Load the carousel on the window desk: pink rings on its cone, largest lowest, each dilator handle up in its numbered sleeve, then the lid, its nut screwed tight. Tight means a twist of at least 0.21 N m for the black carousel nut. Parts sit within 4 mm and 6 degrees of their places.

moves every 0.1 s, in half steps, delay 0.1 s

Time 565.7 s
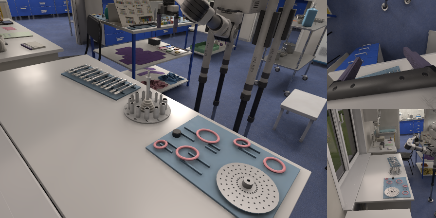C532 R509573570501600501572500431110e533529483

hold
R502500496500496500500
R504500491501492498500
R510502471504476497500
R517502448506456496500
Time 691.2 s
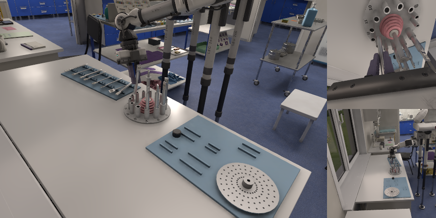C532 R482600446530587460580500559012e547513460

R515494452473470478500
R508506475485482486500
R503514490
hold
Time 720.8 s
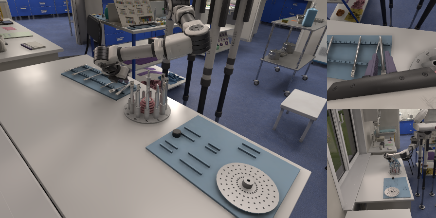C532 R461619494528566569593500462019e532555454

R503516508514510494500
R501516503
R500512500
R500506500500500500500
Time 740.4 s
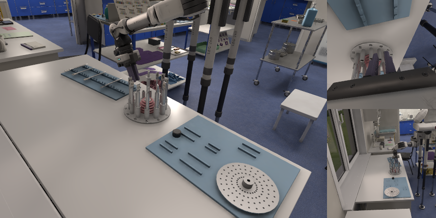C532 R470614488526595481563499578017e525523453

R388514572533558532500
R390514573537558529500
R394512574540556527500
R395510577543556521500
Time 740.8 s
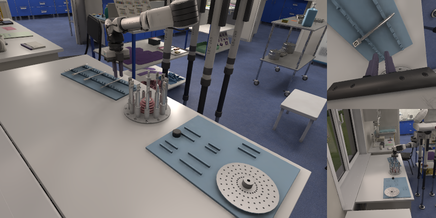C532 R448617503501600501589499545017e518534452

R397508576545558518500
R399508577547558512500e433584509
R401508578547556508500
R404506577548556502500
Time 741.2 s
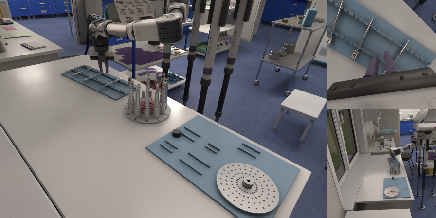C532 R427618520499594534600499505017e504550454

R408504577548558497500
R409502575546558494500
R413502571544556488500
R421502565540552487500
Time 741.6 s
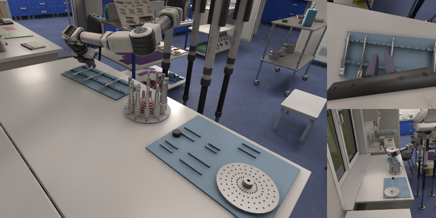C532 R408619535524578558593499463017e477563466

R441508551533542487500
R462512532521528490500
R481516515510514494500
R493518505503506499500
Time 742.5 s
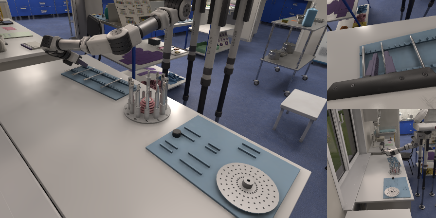C532 R399622543544565563582500442017e459568482

R504518497
R501526498
R499530502
R499530502
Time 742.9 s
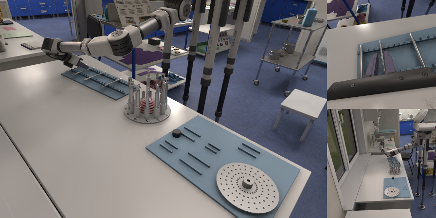C532 R399626543543564563582500443017e459571483

R500520500
R498510499
R498504499
R500502500
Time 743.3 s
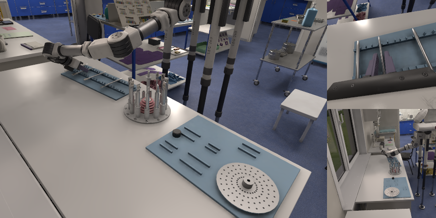C532 R399630543543564563582500443017e459572484

hold
hold
R500500500500500500483
hold
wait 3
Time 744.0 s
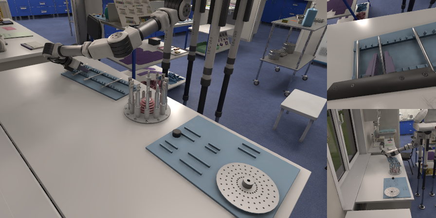C532 R399630543543565563582500443009e459572484

hold
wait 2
R500488500
R501474498
R507462490496496503500
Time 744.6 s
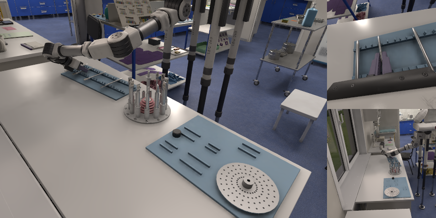C532 R399629543543565563582500443006e459571483

R519456476491488504500
R544460444479474510500
R567468415471460514500
R582472393463450515500
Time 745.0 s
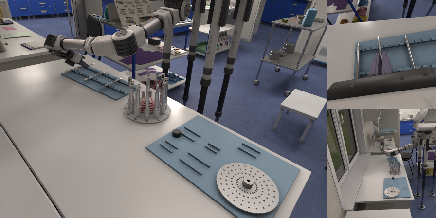C532 R405621535531573560589500455006e476565467

R585470384459446511500
R586468382456444507500
R589468384453442504500
R596468393452442498500
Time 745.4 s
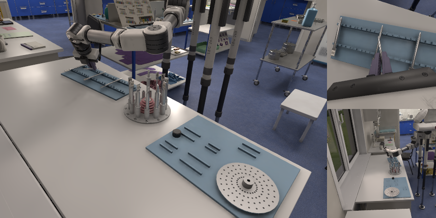C532 R423614511503591542600500493006e509549453

R599470404450442493500
R604472418451440487500
R608472431453440483500e568408512
R612472442455440478500e546418516
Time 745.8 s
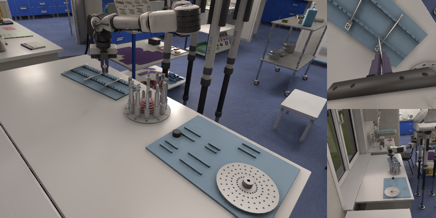C532 R444608492497600508593500536006e529529453

R613474449458440472500
R612476455461440467500
R613478462465440462500
R611480466469440460500
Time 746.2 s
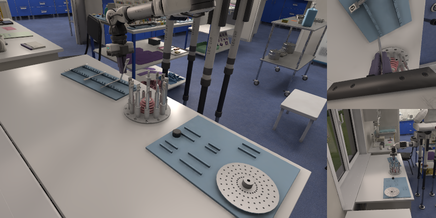C532 R468603481520596481569500572006e533514456

R608482467472440457500
R594486469480446459500
R575490475487456464500
R551498487492472476500
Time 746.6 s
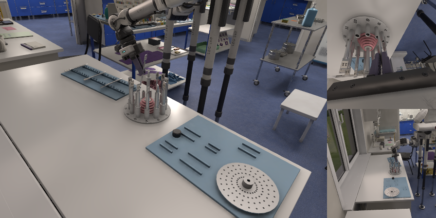C532 R489600474553582480535500594006e532509458

R528506498496488487500
R512510504500496496500
R503510504
hold
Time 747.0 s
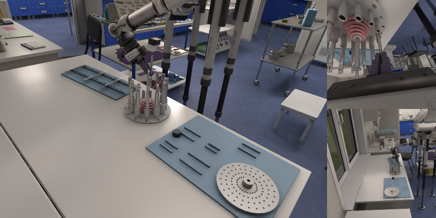C532 R495601474562577484526500597006e532510458

R500502500
hold
hold
R499502502
R497506501498500499500
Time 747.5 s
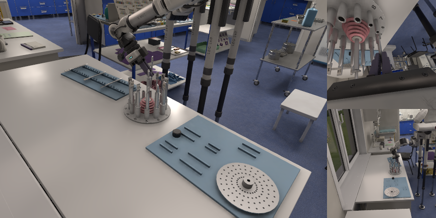C532 R495602474562577484526500597006e532510458

R497514501
R497522501
R500528500
R500532500
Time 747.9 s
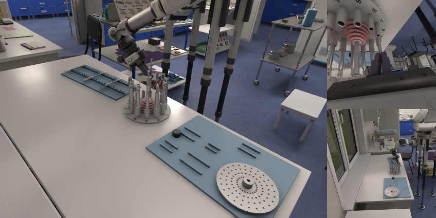C532 R494606474562576483526500597006e529513456

R500536500
R500540500
R500538500
R500534500
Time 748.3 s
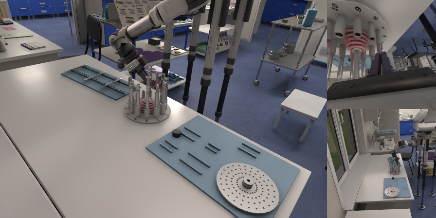C532 R494614474562576483526500597006e527518455

R500524500
R500514500
hold
hold
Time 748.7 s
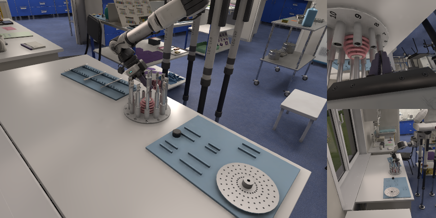C532 R494617474562577483526500597006e526521454

R500500500500500500510
R500500500500500500508
hold
hold
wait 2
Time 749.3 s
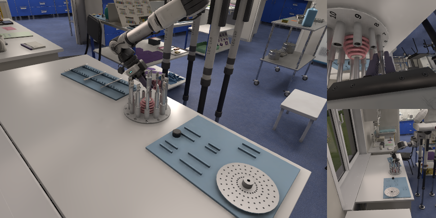C532 R494617474562577483526500597014e526521454

hold
hold
R492490503500500500504
R482480505e491496500
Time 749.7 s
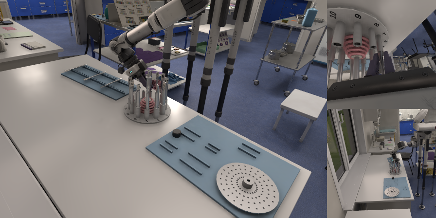C532 R494617474562577483526500597014e526521454

R471470508501504503500e490492502
R463470511504510506500
R458482517507522517500
R450500524511536528500
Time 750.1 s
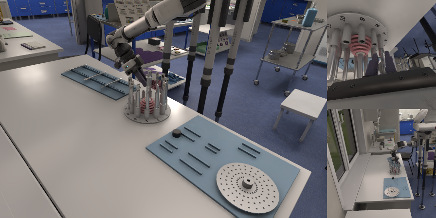C532 R488612476558579481531500595018e524518454

R438512534516548535500
R423514542522554538500
R414514551529556537500
R412514557532556534500
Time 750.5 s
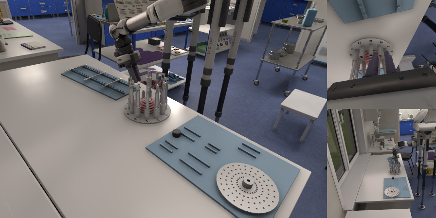C532 R474614484529593478562500578018e527521454

R412516559536556531500
R414514560537556529500
R416512561541556525500
R418510562544556520500e488566492
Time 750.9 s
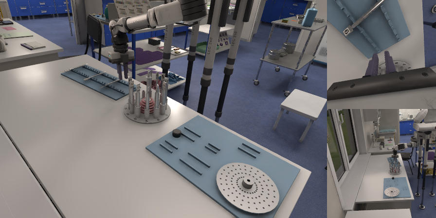C532 R456616497502600497588500547018e527530452

R420510563546556516500e470576492
R422510566546556512500e453576497
R425508565547556505500e432578502
R426506564548556502500
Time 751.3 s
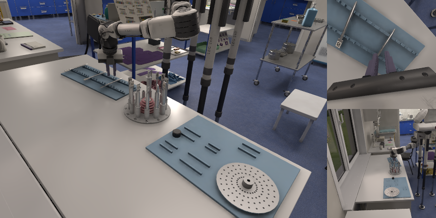C532 R439618510498596529600500508018e517546452

R429504563548556497500
R434504561546556492500
R442502554544554488500
R453502546541550485500
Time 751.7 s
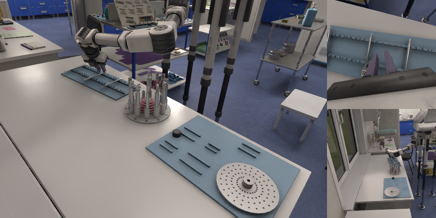C532 R425619523520580557595499467018e493560458

R468506533531540487500
R480512522521528490500
R491516509510516494500
R497516501
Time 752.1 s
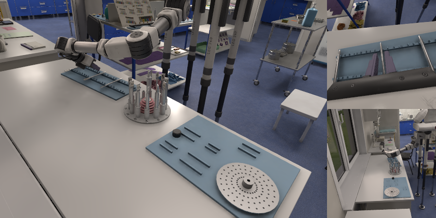C532 R419621529543565563583500444018e478566466

R501512498
hold
hold
hold
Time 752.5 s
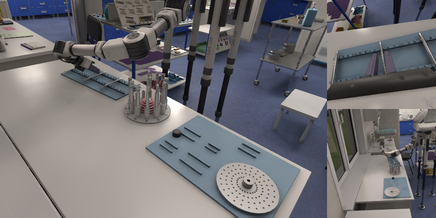C532 R419623529544564563582500443018e478567467

R499502502
R499506502
R499516502
R500524500499500502500
R500528500
